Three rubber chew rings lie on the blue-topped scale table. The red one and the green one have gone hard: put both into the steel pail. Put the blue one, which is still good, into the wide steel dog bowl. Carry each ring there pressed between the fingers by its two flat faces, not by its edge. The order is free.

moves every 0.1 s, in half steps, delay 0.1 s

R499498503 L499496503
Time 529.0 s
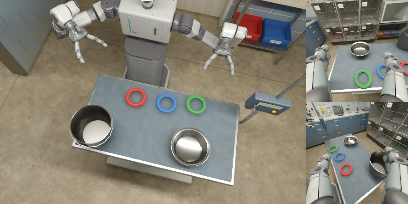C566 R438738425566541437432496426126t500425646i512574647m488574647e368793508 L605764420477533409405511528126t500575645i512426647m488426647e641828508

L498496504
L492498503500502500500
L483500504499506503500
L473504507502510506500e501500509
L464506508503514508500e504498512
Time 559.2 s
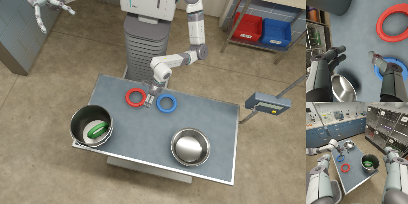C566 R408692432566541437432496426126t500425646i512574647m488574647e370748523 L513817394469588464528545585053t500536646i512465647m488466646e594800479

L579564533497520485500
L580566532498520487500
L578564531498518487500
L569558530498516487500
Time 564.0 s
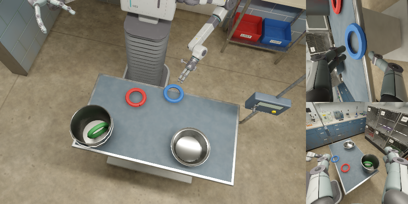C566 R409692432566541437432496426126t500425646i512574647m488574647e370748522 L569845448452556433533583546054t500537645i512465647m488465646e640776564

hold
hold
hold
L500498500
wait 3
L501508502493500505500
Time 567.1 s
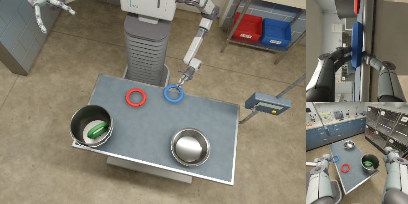C566 R409692432566541437432496426126t500425646i512574647m488574647e370748522 L565856441442503419502600503021t500519645i512481646m488481646e619799564

L499444484510498493500
L500436471510494493500
L501432453511488495500
L504434439509486496500
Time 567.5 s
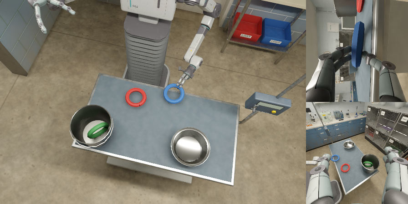C566 R409692432566541437432496426126t500425646i512574647m488574647e370748522 L564845436445512418507599510021t500519644i512480647m488480646e621796566

L508434424508482497500
L510438416508478497500
L510440413509478496500
L511438410509478496500i500526489m500524490
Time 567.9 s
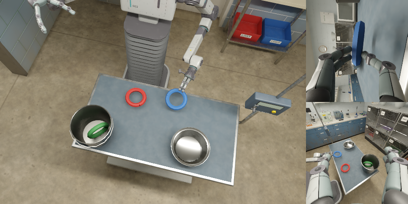C566 R409692432566541437432496426126t500425646i512574647m488574647e370748522 L566833419457520412508598518021t500519644i512480647m488480646e615804560

L510440413509478496500
L510442413509478496500
L511446410511480495500
L510456408515480497500
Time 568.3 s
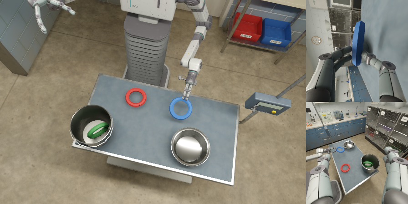C566 R409692432566541437432496426126t500425646i512574647m488574647e370748523 L568821400472528408508596527021t500519644i512480647m488480646e606813543

L513466403518480497500
L512476402522482497500
L513482399525484497500
L513484396527484496500
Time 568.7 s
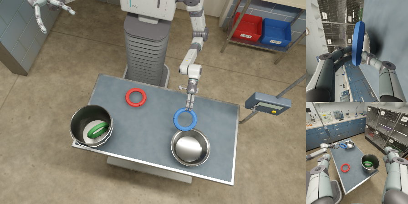C566 R409692432566541437432496426126t500425646i512574647m488574647e370748523 L571815378485542410505591542021t500519644i512480647m488480646e600815516

L515488395528484498500
L513486399526484499500
L511486410523486498500
L508488427518488497500
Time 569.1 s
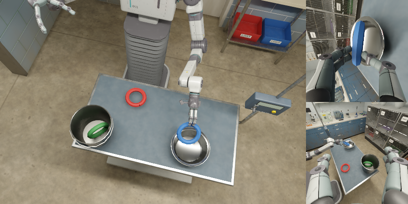C566 R409692432566541437432496426126t500425646i512574647m488574647e370748523 L573814356496560420501580560021t500519644i512480647m488480646e593807489

L506490449513490498500
L504490468509494499500
L504494488
hold
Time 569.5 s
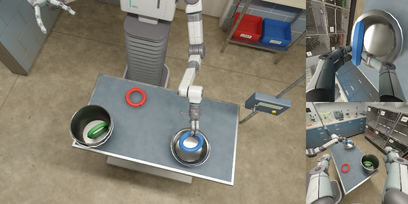C566 R409692432566541437432496426126t500425646i512574647m488574647e370748523 L574813345502567426498574567021t500519644i512480647m488480646e588801479

hold
Lt500473487
L501496502
hold
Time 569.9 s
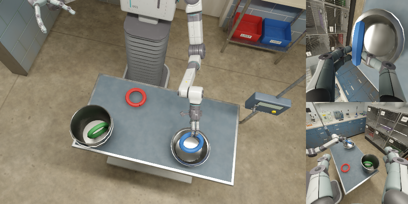C566 R409692432566541437432496426126t500425646i512574647m488574647e370748523 L575813345502567426498574567021t500519644i512480647m488480646e589801479

L501508502
L501530502
L501550504
L501560504
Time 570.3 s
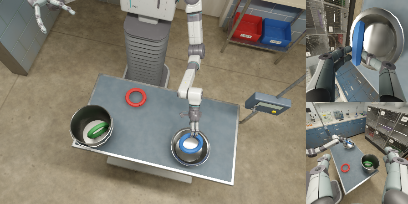C566 R409692432566541437432496426126t500425646i512574647m488574647e370748523 L574819345502567426498574567021t500519644i512480647m488480646e588803480

L501562504
L501552502
L501538502
L501520502
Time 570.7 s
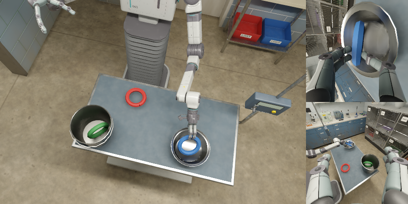C566 R409692432566541437432496426126t500425646i512574647m488574647e370748523 L574831345502566425498575566021t500519645i512481646m488481646e587805483

L502516503
L501510502
hold
hold
